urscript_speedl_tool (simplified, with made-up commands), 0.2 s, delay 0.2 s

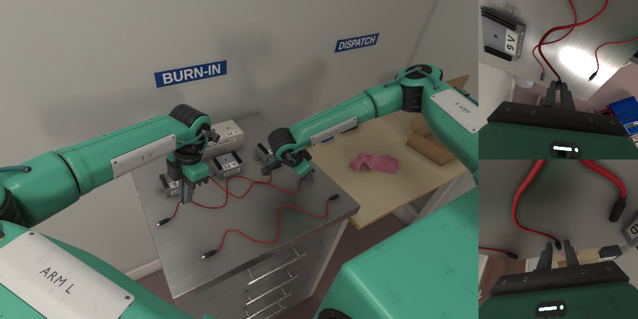R 241 633 647, 53 81 25, -43 0 90, 24. L -126 531 457, -13 99 -11, 68 1 -74, 10. Base. Camera 648, 1 66 75, 100 -2 0

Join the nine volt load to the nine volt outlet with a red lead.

right: speedl(in_tool([-0.004, 0.000, -0.010, 0.00, 0.00, 0.00]), a=5)
right: rq_move(255)
left: speedl(in_tool([-0.002, 0.000, 0.000, -0.01, 0.02, -0.02]), a=5)
left: rq_move(255)
set_base([0.000, 0.000, 0.00])
